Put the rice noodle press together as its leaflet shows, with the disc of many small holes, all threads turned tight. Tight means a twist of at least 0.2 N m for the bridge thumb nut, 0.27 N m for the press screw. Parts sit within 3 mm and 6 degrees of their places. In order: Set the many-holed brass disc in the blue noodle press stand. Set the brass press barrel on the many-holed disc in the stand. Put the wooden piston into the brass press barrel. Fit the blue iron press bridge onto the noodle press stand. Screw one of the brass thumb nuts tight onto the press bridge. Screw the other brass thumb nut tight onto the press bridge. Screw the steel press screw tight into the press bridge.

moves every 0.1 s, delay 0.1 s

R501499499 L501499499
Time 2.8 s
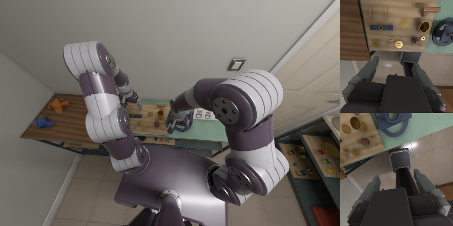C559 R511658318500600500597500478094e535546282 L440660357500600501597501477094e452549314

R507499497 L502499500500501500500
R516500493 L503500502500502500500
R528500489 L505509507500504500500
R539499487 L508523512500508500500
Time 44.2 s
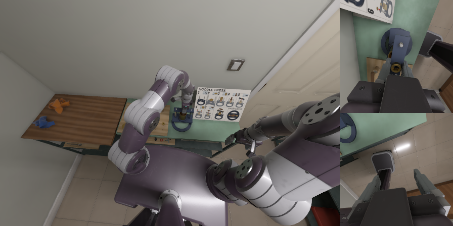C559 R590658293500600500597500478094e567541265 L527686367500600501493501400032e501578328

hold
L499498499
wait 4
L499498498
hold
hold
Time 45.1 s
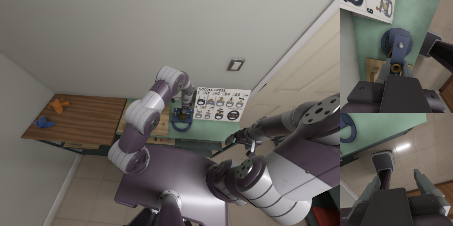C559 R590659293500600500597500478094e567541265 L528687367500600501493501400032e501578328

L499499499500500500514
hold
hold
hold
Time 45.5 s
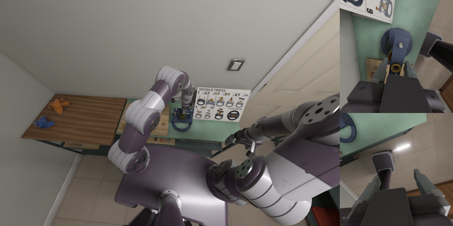C559 R590659293500600500597500478094e567541266 L528687367500600501492501400046e501578328

L499498499
L499488499
L498477499
L494468499500496499500
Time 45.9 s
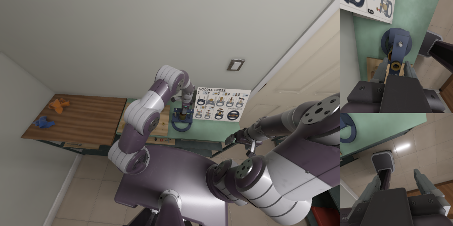C559 R590659293500600500597500478094e567541265 L528683367500600501492501400046e501577328

L486467498500492500500
L472479498500489500500
L459495498499487500500
L452509497499486500500
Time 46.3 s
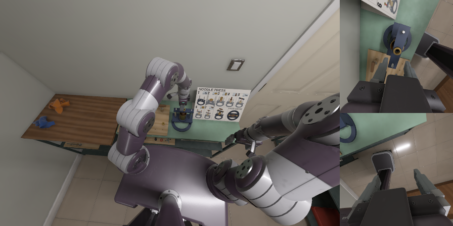C559 R590659293500600500597500478094e567541266 L519673367501600502505502400046e495567325

L449518497499485500500
L450524497500485501500
L451527496500485501500
L452527495500485501500
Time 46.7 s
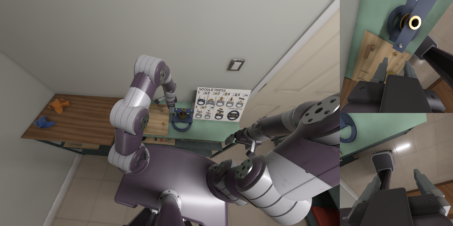C559 R591658293500600500597500478094e567541266 L499682366501600501527500404046e485567328

L452528496500485501500
L453528497500485501500
L452528496500484500500
L452528496500485500500
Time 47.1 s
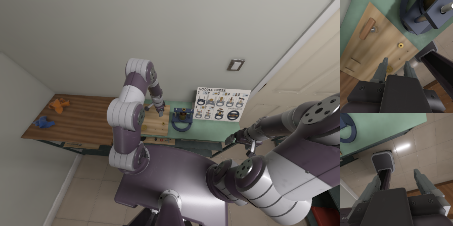C559 R590658293500600500597500478094e567541266 L478694365501600500548500412046e474573334

L453528497500485501500
L453528497500485501500
L453529496501485501500
L453529496501485501500
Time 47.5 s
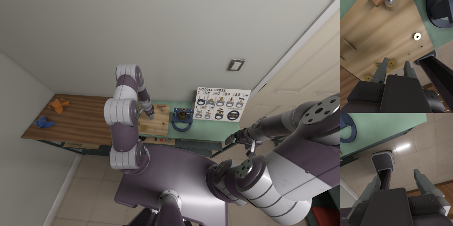C559 R591658293500600500597500478094e567541266 L458706364501600500566499425046e460582340

L454528496500484501500
L455527497500485501500
L458526497500486501500
L466520498501489501500
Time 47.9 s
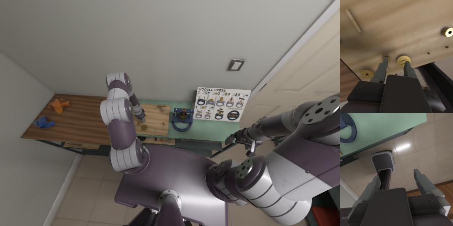C559 R591658293500600500597500478094e567541266 L439718363501600499581499442046e445594342

L477513499501493501500
L488506499
L496502498500499501500
L500499499
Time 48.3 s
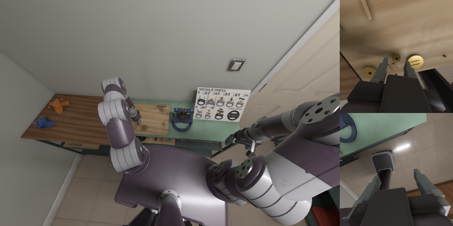C559 R591658293500600500597500478094e568541266 L430724362501600500586499449046e438601341

hold
L501500499
L500506499
L500513500
